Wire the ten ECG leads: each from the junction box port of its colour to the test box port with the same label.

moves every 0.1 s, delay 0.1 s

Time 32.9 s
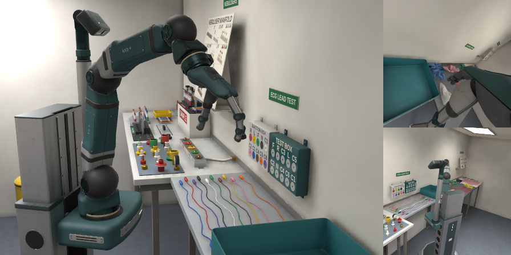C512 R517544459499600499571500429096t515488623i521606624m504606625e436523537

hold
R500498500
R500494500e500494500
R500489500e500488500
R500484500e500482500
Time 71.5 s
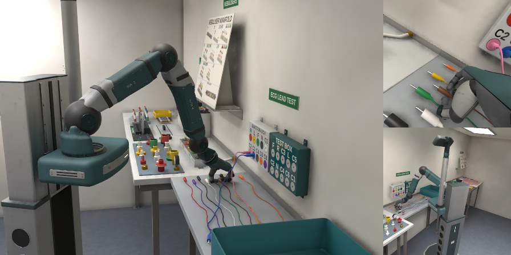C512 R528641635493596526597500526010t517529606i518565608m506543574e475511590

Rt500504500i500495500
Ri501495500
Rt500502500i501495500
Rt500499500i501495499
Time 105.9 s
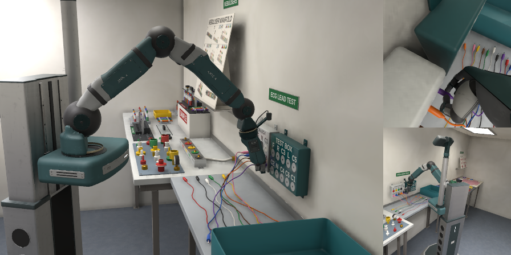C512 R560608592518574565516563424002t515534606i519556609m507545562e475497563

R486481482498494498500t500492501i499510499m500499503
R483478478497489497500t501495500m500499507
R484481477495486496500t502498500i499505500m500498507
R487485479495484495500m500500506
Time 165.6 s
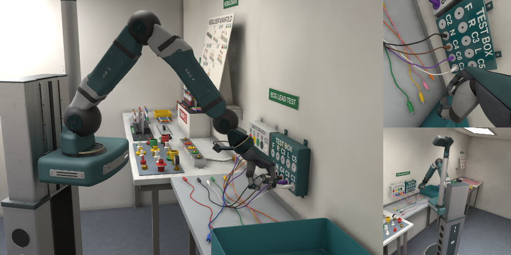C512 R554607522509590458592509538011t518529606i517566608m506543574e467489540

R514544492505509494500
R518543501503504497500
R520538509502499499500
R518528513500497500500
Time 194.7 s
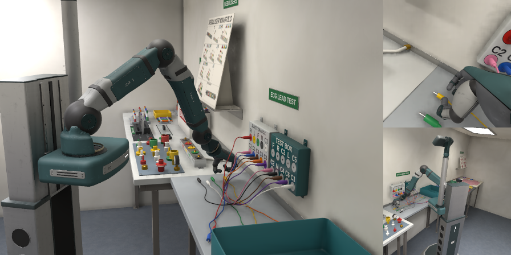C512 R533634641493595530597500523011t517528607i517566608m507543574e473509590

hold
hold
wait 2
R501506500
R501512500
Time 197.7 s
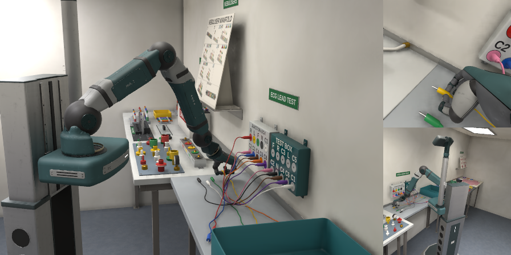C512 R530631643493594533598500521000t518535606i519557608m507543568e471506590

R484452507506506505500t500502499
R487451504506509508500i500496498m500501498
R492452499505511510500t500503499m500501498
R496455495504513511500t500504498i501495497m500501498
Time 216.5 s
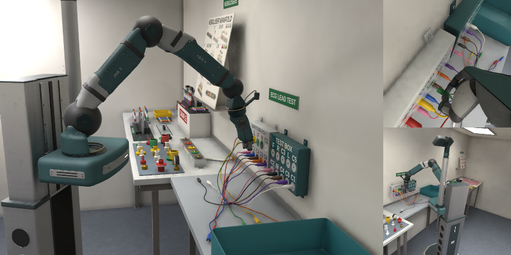C512 R551593611513573567518565426000t519535606i519555608m506545563e465490569

R504500501
R503500500500501499500
R501500500
hold
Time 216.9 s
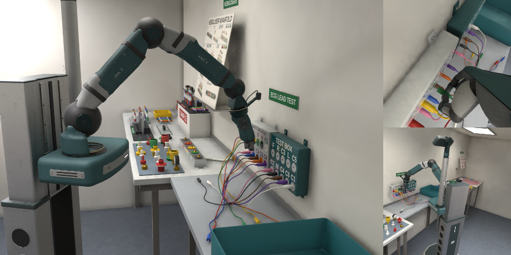C512 R552593611514573567517565426000t518535606i519555608m506545563e466491569

R500500500500500500500
R501500500t501508496i502492496
R502500501t501509496
R503500501t501510495i502491495
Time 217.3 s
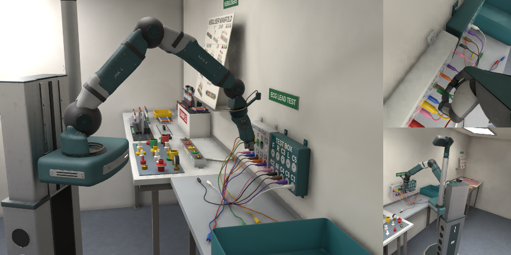C512 R552593611514573567517565426000t518535606i519555608m506545563e466491569

R505500502500500499500t501512494i501489493
R507500502t502514493i502487492
R508499503t502515492i501485490
R508498503t503517490i501483488
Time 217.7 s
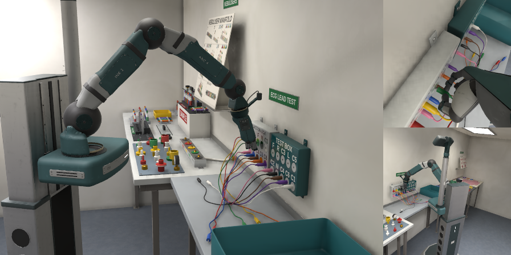C512 R554593612515573567517565426000t517535606i519556608m506545563e467492570

R508500502t504518489i504483488
R508500502
R508499503
R508500503500500500500
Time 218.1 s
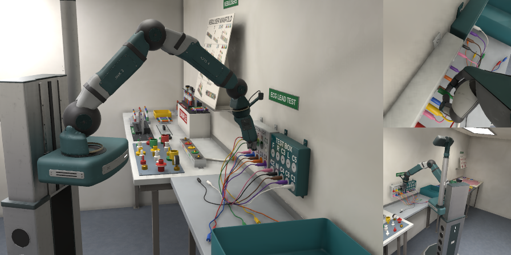C512 R555593612515573567518565426000t517536606i519556608m506545563e468493570

R506500502
R507500502
hold
R507500502t503518490i504482488
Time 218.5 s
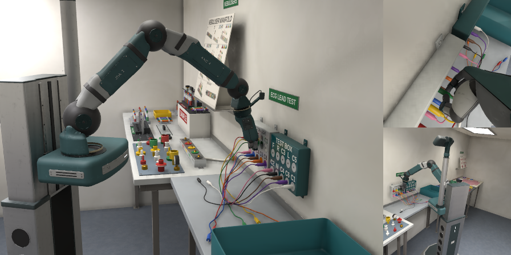C512 R556593612515573567517565426000t516536606i519556608m506545563e469493570

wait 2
R504500502t503514492i503486491
R501499501t501505498i501495498
R497494496t500499500i500501500
R491487492500498499500t500496501i500503500
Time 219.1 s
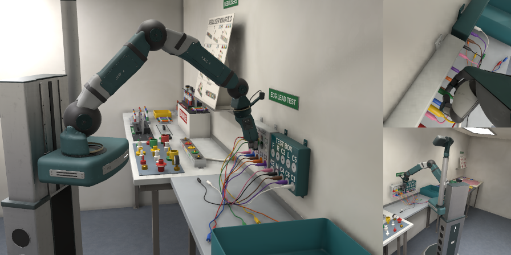C512 R555592612515573567517565426000t516535606i518557609m506545563e467492569

R483480492499493498500t500494501i500504499
R476476495498488496500t501493501i499509499m500499505
R476479501498485495500t501496500i499507499m500498507
R478484506498484494500m500499508
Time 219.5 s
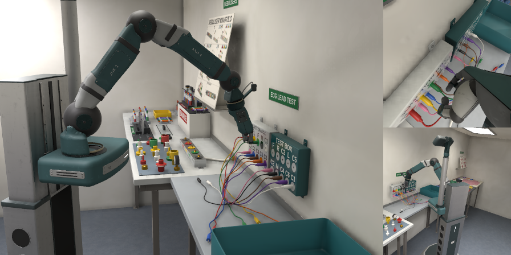C512 R547583610509573568532562428010t517529607i518565608m506543567e458484566

R480488509497483494500m500500506
R480490510497483495500m500501504
R481491511497483495500
R481493511497484494500
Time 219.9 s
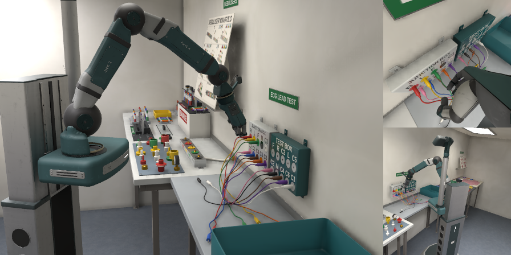C512 R538579613499576566554555437011t517529607i518566607m506544573e450480564

R481494512497483494500m500500501
R481495512497483494500
R482496512497484494500
R482498512497484493500
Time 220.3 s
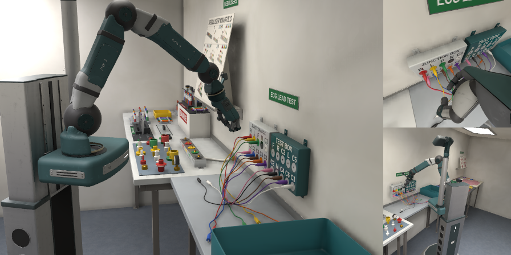C512 R530577618491579561573547450011t517528607i518566608m506543574e444477563

R482499512497484493500
R481501512497484494500
R482503512496484494500
R483504512496484493500
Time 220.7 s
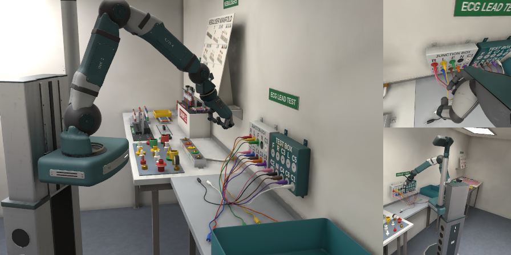C512 R523577621486582555586538465011t517528607i518566608m506543574e440476563

R483506512497484492500
R483509512497484492500
R483512512496484493500
R484515511496484493500
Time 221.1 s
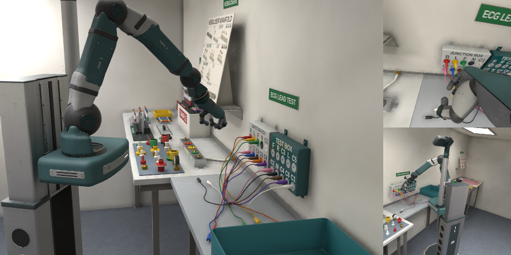C512 R515581626482587545596525488011t517528607i518566608m506543574e438475564

R485519511496485492500
R486523511497485492500
R488530512496485492500
R489536511496485492500
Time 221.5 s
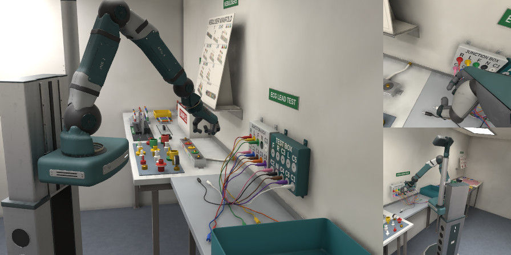C512 R509591630484592536599513510011t517528607i517566608m506543574e441477568

R490544510496486492500
R492548509497487492500
R494551508498490493500
R496552506498492495500
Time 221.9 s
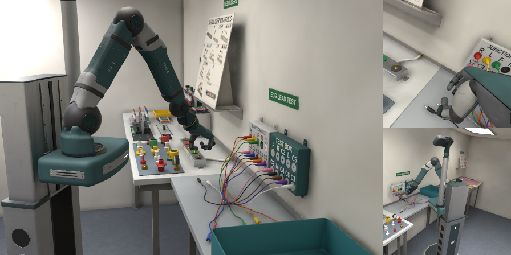C512 R506612634488595529596503528011t517528607i517566608m506543574e452485579

R497549504499495497500
R498545502500497498500
R499536501500498498500
R500526500
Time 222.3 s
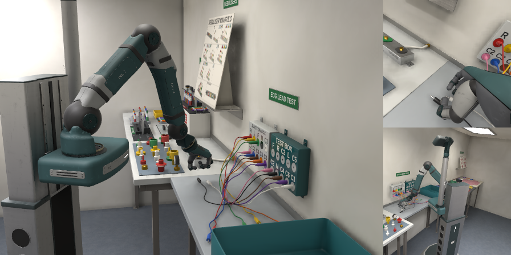C512 R506631635490596526594500534011t517528607i517566608m506543574e463498589

R500513500
hold
hold
hold
R500500499
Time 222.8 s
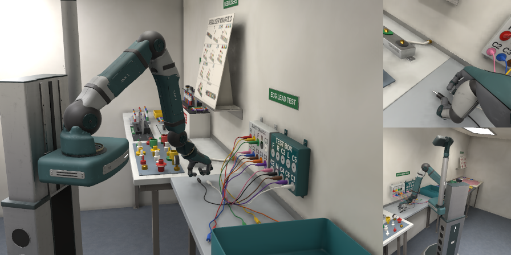C512 R505634635490596527594500534011t517528607i517566608m506543574e464501591

R500503499
R501509499499499500500
R501512500
R501513500499499500500
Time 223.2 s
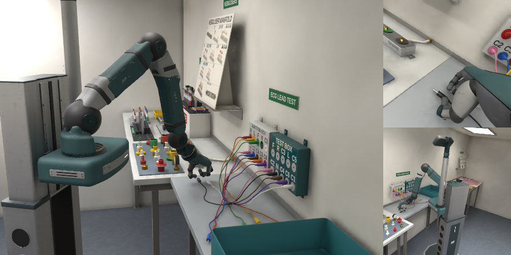C512 R506637635490596526594500535011t517528607i517566608m506543574e466503592

R500511500
R500509499
R500505499
R501502497
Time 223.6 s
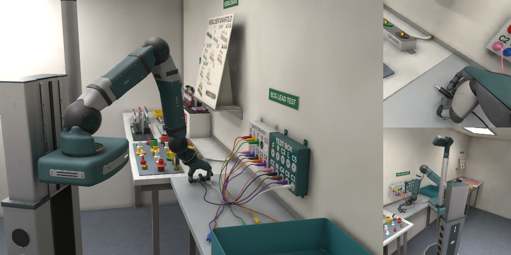C512 R506641635490596525594500535011t517528607i517566608m506543574e468506593

R501501496500501500500
hold
R500501499
hold
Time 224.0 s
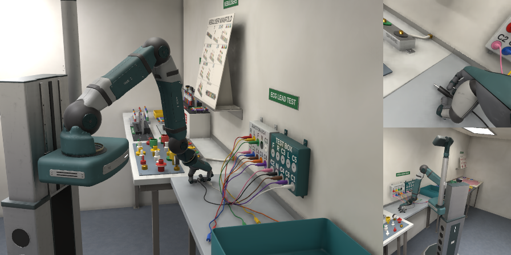C512 R506641634490596525594500534011t518529606i518566607m506543574e468506593

hold
hold
Rt500505500i500495500
hold
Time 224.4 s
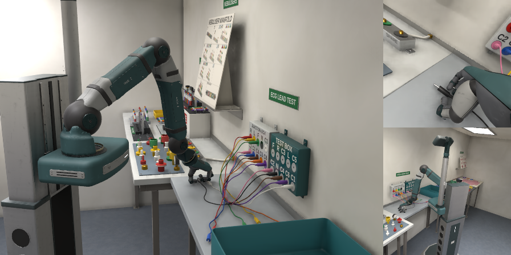C512 R506641634490596525594500534011t518529606i518566607m506543574e468506593

Rt500504500i501495500
Ri501495500
Ri501495500
Rt500502500i500495500
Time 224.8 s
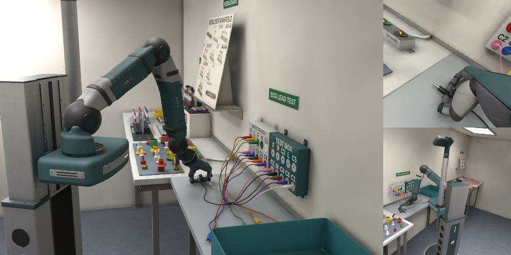C512 R506641634490596525594500534003t518533606i519559608m506543574e468506593

Rt500499500i499500500
Rt500501499i500499499m500500499
Rt500503498i501497498m500500497
Rt500505497i501495497
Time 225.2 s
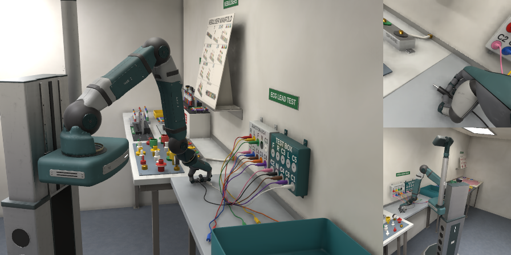C512 R506641634490596525594500534002t518534606i519557607m506544573e468506593

R500496500m500500497
R500486499500501501500t501505498i501494498m500500497
R500473498501503502500t501504499i501495498m500500497
R501461497502507504500t500501500i500497499m500500497
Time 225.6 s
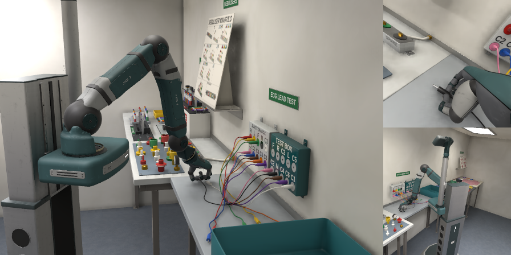C512 R506635633490596526595502533000t518535605i519556607m507544569e465501590

R502454496503510507500i500498499m500500497
R502451495504513509500m500500497
R502451493504514510500t500502499i501497499m500501498
R502452493504514510500t500503499i501496498m500501498
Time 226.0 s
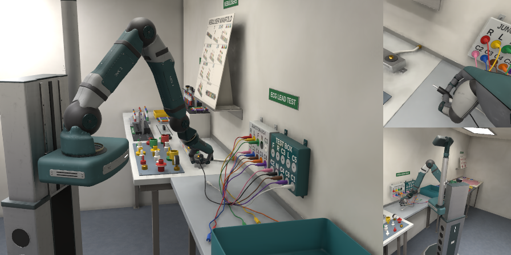C512 R507615632484593534598512516001t518535606i519557608m507544565e454487580

R502454492504515510500i501495498m500501498
R503457491503515509500t501504498i501495497
R505459491503515509500t501505498i501494497
R506463491503515509500m500500499
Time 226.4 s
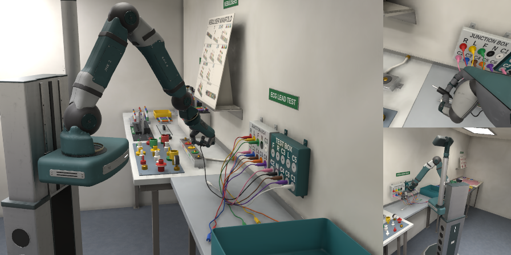C512 R508596628480588543597525495001t518535606i519556607m507545564e443478569

R507467490503515508500t501506497i501494497
R507471489503515508500
R509475488503516508500
R510480487502516508500t500505498i500495498
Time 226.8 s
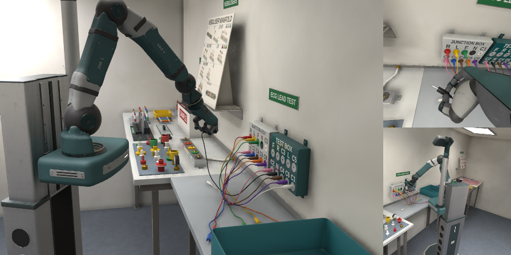C512 R510585625480584550591535477001t518535606i519556607m507545563e438475564

R512483487502516507500t500503499i500497499
R513487486502516507500t500502500m500500501
R514490485502516507500m500500502
R515494485502516506500
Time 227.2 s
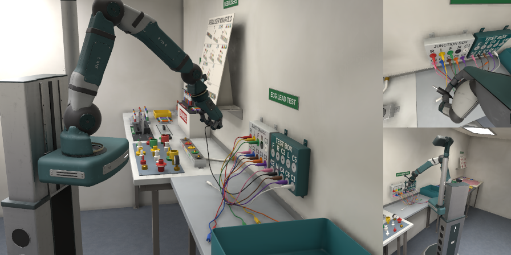C512 R516577619485580559576547456001t517534606i519556608m507545564e436474561

R516496485502517506500m500499502
R517498484502517506500
R518500484502517506500
R519502484502517505500
